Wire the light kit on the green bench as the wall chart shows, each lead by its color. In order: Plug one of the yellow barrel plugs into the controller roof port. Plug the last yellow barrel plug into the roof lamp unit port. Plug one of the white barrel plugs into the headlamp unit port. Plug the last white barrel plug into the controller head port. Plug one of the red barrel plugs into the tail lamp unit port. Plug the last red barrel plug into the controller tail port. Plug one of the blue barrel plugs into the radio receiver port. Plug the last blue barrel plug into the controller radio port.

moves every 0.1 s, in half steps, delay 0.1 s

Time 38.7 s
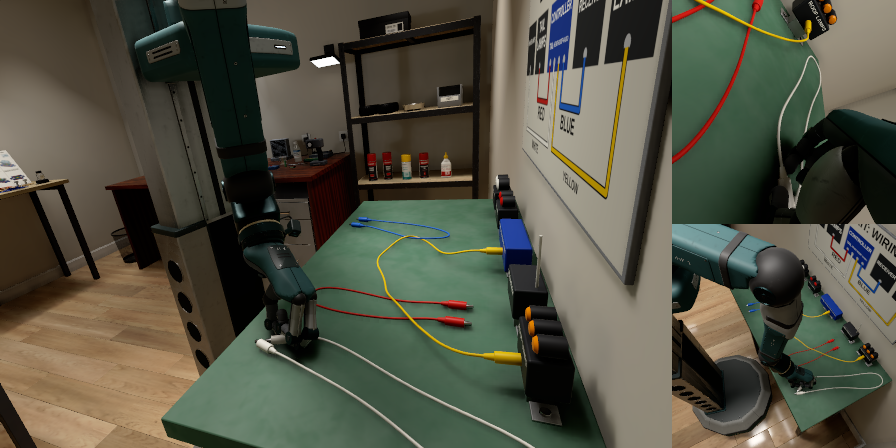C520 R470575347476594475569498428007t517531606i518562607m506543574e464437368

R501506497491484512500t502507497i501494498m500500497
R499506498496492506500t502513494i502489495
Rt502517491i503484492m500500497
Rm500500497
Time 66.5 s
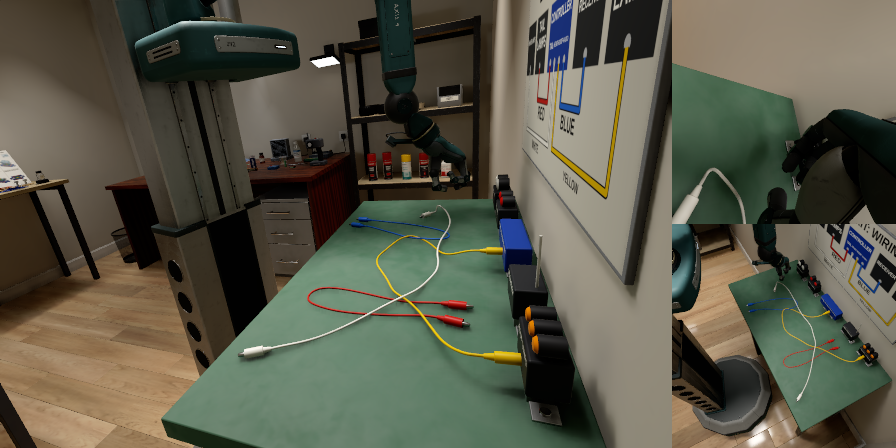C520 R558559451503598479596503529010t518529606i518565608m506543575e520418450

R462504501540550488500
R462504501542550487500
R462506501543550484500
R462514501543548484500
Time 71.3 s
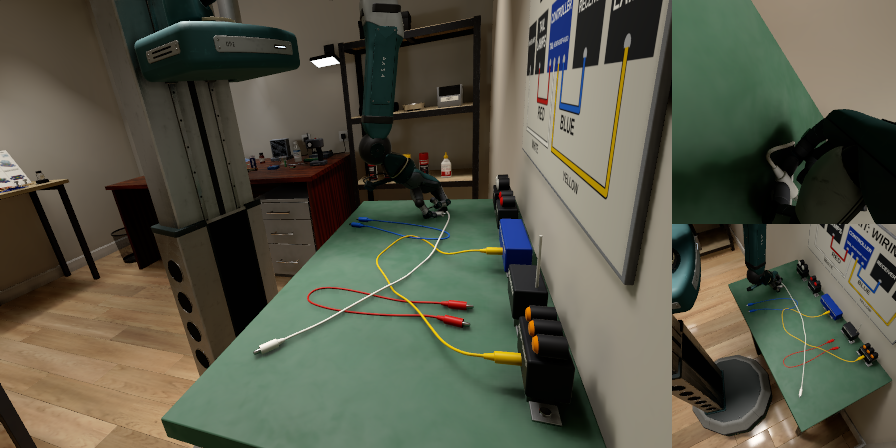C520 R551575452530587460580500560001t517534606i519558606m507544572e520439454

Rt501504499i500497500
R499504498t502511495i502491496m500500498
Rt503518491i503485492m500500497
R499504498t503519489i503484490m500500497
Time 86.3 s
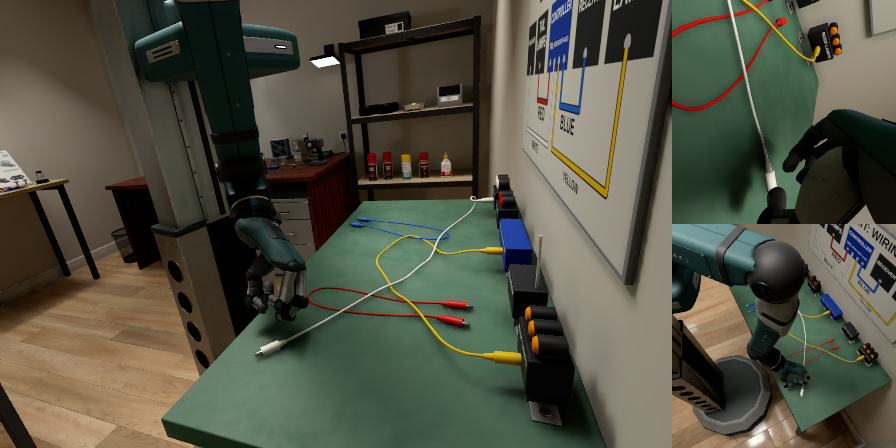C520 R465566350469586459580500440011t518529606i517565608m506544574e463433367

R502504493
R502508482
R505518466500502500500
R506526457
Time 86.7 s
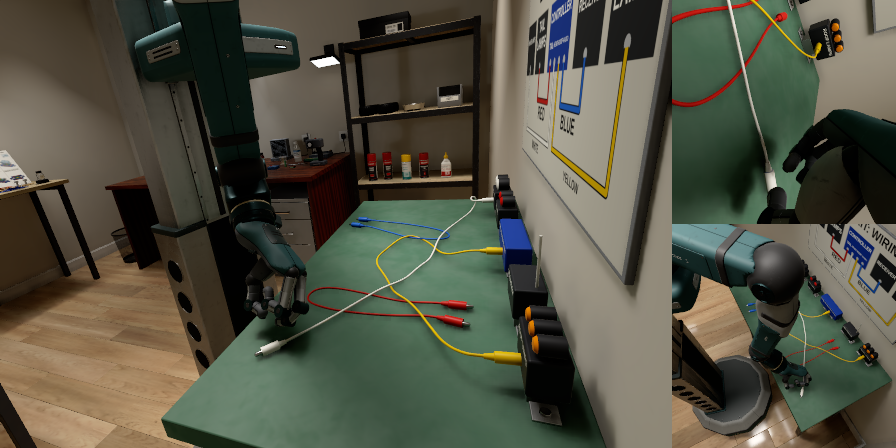C520 R465568348468586459580501439011t518529606i517565608m506544574e462433367

R504530469
R502530487t500502500i500499500
R501524497t500504498i501496498m500500499
R500516500t500503500i501496500m500500499
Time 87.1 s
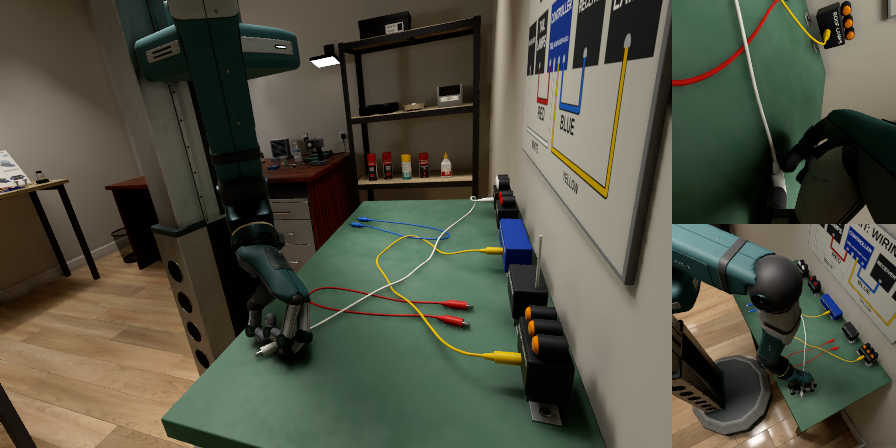C520 R466574342468586460579501439009t518530606i518565608m506544574e461438367

Rt500505498i501495498m500500499
R499506503500500500500t501510496i501491496m500500497
Rt502516492i503485492
Rt503515492i503486493m500500497
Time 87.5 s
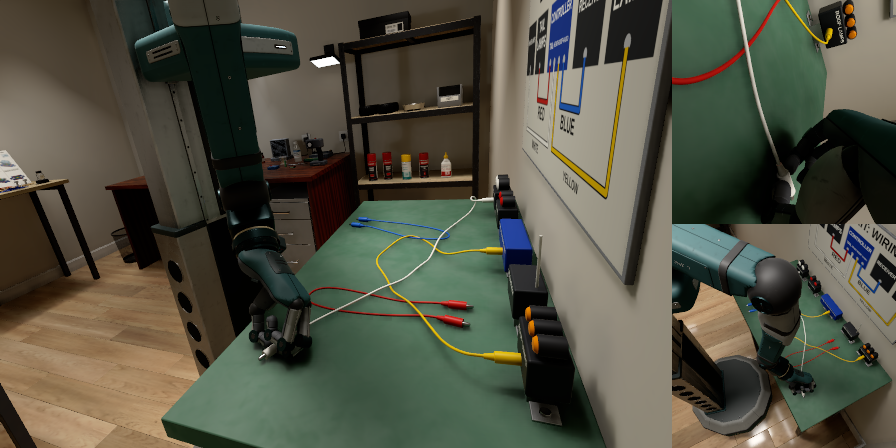C520 R466575342468586459579500439001t517536604i519560605m506544572e461440367

Rt502516492i502485493m500500497
Rt502516491m500500497
Rt502516491i503484492m500500497
Rt502517490i502483491m500500497
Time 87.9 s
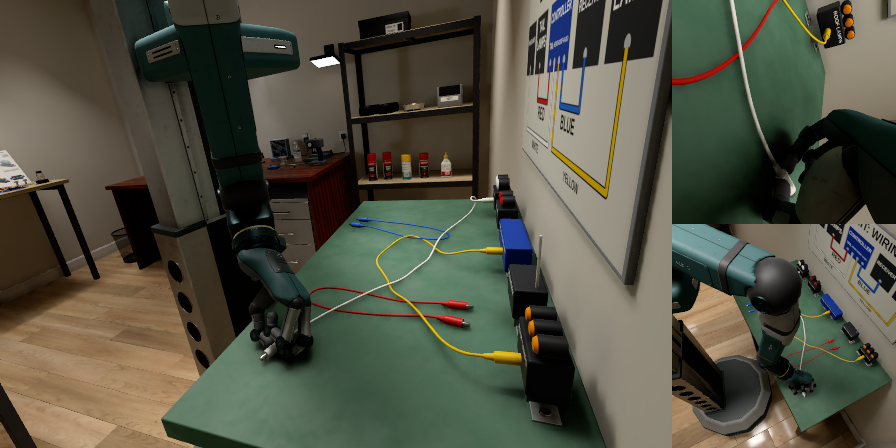C520 R466574341469586459579499438000t518537605i521559606m506544568e461440367

Rm500500497
R498504501
R498498501501496504500t503517489m500501497
R498488501503492509500
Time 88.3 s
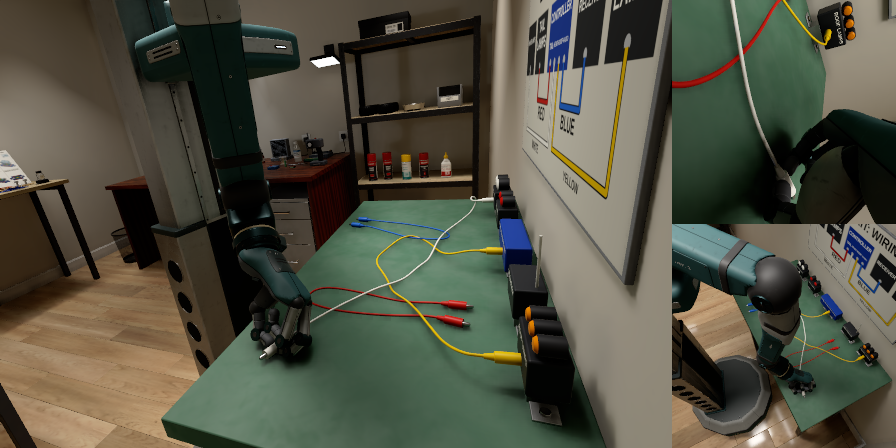C520 R466574342468586459579500439000t517537606i518559607m506544565e462440367

R504468505505484515500
R517452511505476519500t502514491i503486492m500501499
R544452527506466521500t501510494i502490494m500501498
R567456544506458521500t501507496i501493496m500501499
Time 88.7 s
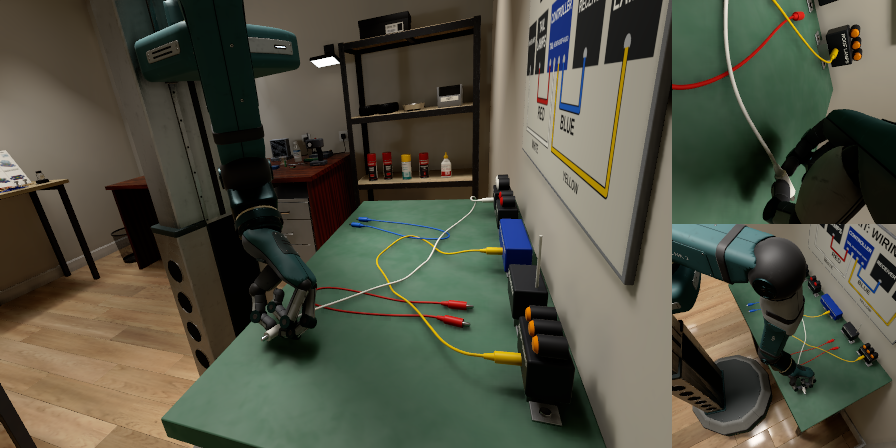C520 R469567344464583457586512451001t518536606i518559607m506545563e464432368

R578464553506454521500t501508495i502492495
R581470554505454519500t501510493i502490494m500500501
R583480553504454518500t502512492i503488493
R584488555502454518500t502514491i503487492
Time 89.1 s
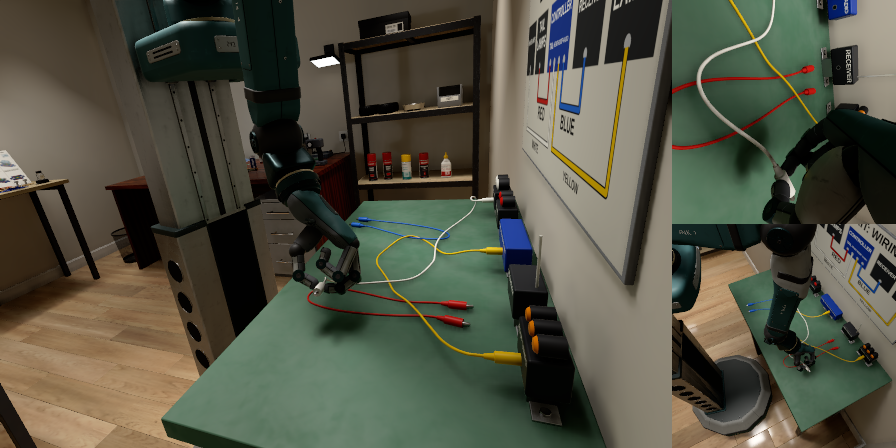C520 R485559354468579448595527483001t518536606i519559607m506546562e477421375

R584494555502454518500t502516490i502485490
R584498557502454516500t503516490i501484489
R584500557502454516500
R582500558500454517500
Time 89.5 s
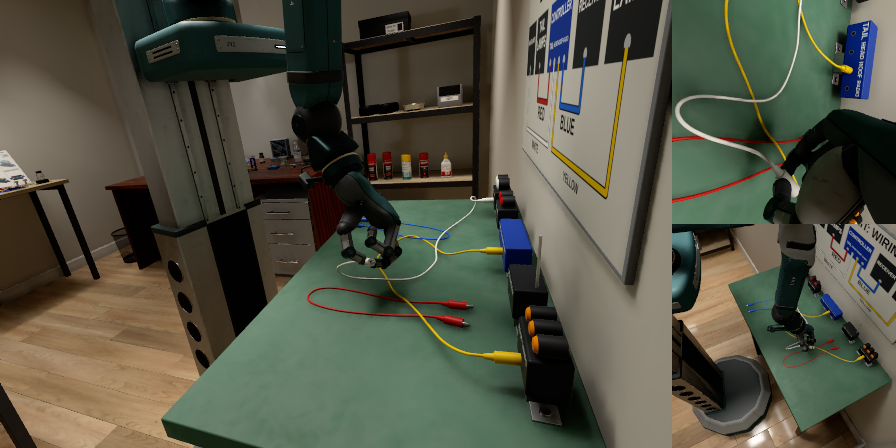C520 R503558365477576439590540516000t518537604i518558607m506546562e491417385

R584500557500452517500
R585502559500452517500
R585504559499454515500
R586506561499454515500
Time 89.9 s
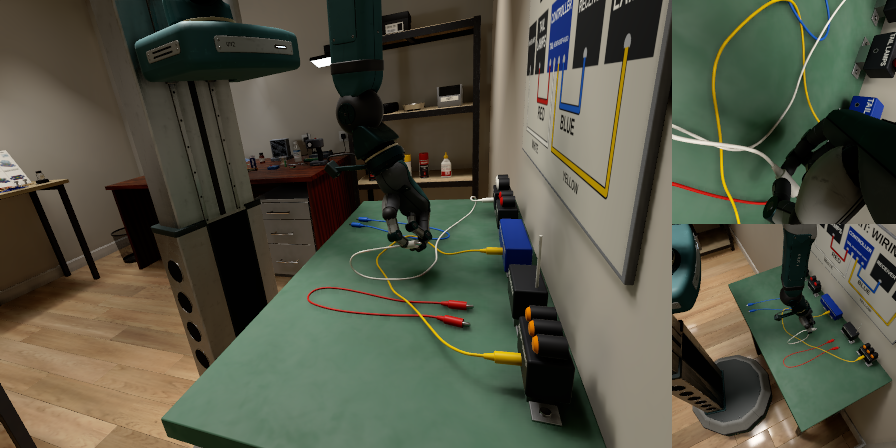C520 R521559376491573433573551545000t518538604i518558607m506546562e502415398

R586510563497452516500
R585514559497454516500
R580518546497458516500
R571522527498464513500
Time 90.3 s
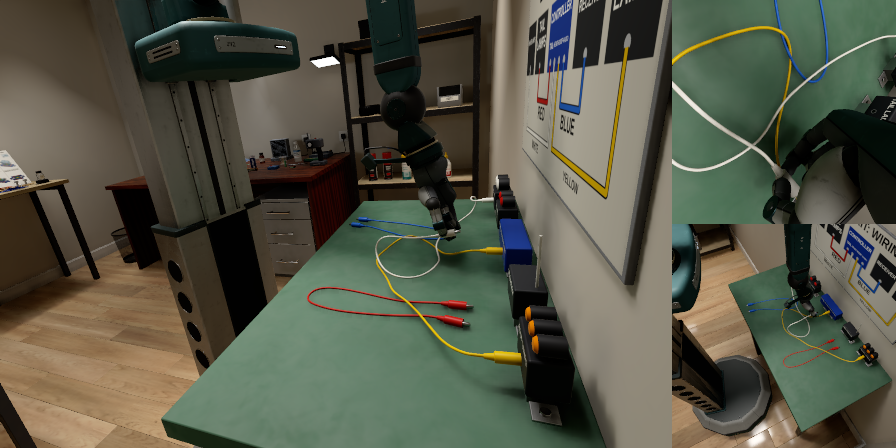C520 R539561388506572431547559565000t518538604i518558607m506546562e510417410

R557524509498474511500
R542522498499480509500
R526516495498488507500
R514510497499494504500
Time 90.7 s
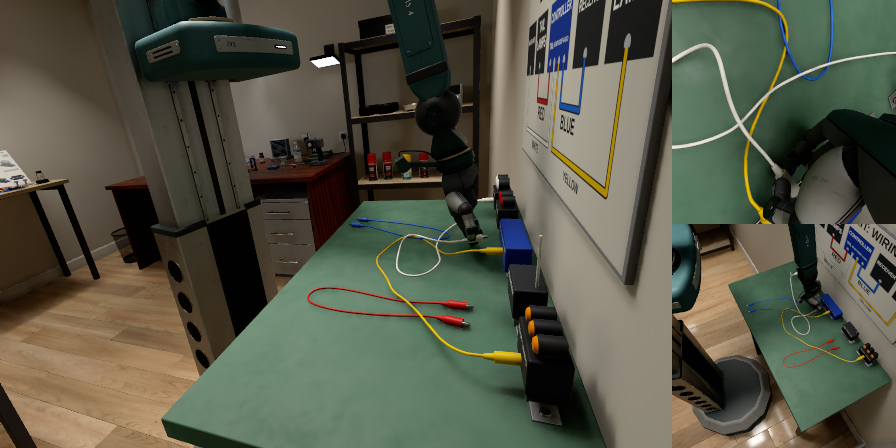C520 R551566389513572431529564572000t518538604i518558607m506546562e514424415

R506504500t501514493i503485491
R503502501500498500500t501510495i503489493m500500499
Rt500506498i501492496
Rt500505498i499493496
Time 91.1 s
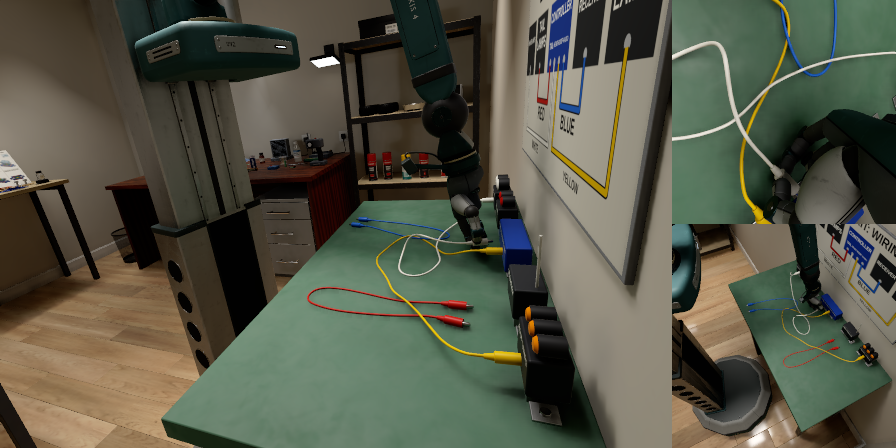C520 R552567389513572432526564572000t518538605i523558607m506546562e514426415

Ri497493495
R499500498502504499500t502506497m500500501
R503498497502510499500
R507498495506518498500
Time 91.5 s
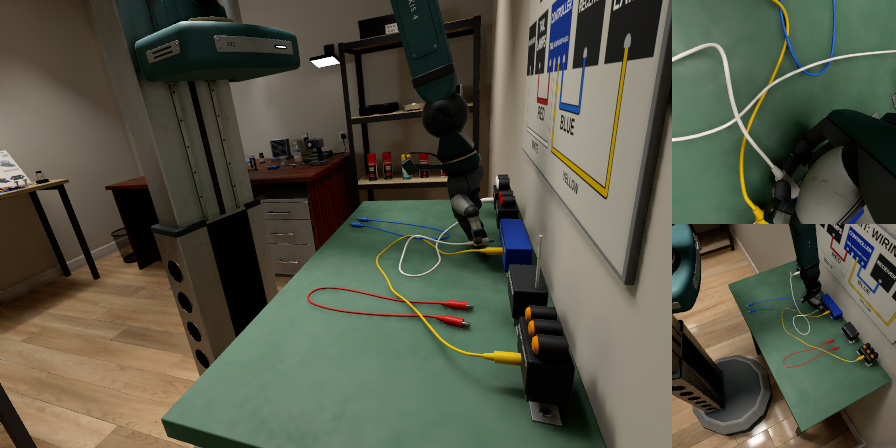C520 R552567389512572432528564572000t517537605i518558607m506546562e514427415

R508498493508524497500
R510500492506522498500
R511500494503514497500
R511500496501506497500
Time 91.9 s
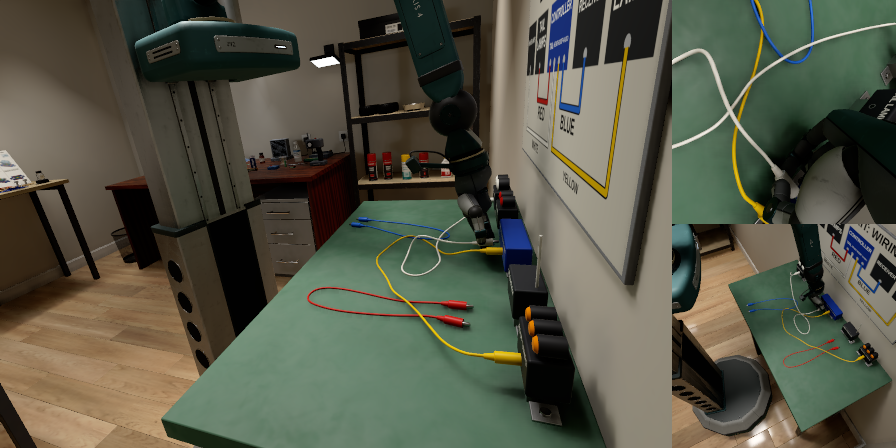C520 R554567387503575434540560569000t518537605i519558606m506546562e514427414

R511500496
R513498495
R513496495t500509496i502491495
Rt499511495i502489494
